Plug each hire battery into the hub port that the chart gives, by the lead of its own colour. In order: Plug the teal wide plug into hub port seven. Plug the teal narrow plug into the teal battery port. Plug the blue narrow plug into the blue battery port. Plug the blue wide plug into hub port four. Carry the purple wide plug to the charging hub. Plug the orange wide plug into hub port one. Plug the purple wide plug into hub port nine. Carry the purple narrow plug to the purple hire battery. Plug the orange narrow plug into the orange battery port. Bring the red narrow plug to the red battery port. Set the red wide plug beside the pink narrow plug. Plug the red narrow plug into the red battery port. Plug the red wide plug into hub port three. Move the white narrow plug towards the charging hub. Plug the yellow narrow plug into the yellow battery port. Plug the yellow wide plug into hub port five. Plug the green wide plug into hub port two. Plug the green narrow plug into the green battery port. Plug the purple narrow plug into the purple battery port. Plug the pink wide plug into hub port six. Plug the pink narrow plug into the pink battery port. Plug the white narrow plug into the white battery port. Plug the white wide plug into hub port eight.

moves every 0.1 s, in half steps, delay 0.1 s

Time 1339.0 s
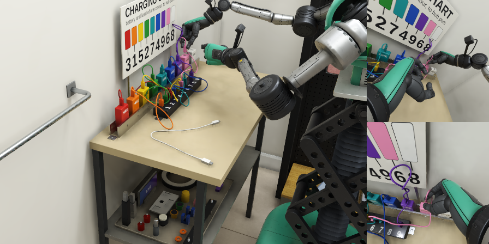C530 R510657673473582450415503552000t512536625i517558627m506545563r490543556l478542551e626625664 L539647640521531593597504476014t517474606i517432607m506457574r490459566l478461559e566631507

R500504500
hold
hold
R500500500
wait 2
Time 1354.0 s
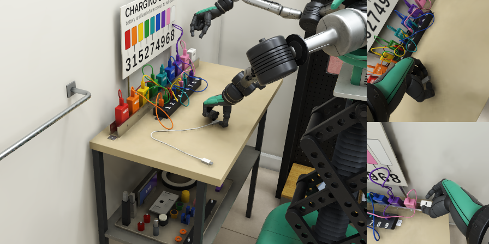C530 R522650689472582450417505555012t515527625i515566626m507543574r490540566l478539560e635623672 L536690572491600497560503420011t517472606i518435607m506457574r490459566l479461560e556596483

L501502497t500500501i499498501
hold
hold
Lt501496501i501505500
hold
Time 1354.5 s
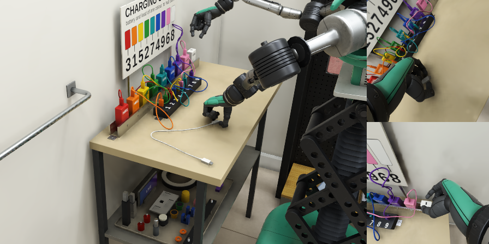C530 R522650689472582450417505555012t515527625i515566626m507543574r490540566l478539560e635623672 L536690572489599499559506420011t517472606i517434608m506457574r490459566l479461560e557597481

Li501505500
Lt500498500i500505500
Lt500498500i500505500
Lt500498500i500505500
